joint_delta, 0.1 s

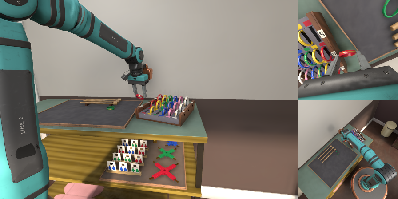R joints 36 0 110 0 58 5, 568 -365 91, 16 -12 -98, 65 76 1, 50. Camera -340 -292 314, 95 -13 -27, -14 -99 -3

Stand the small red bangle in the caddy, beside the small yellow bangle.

R513508483490567611498
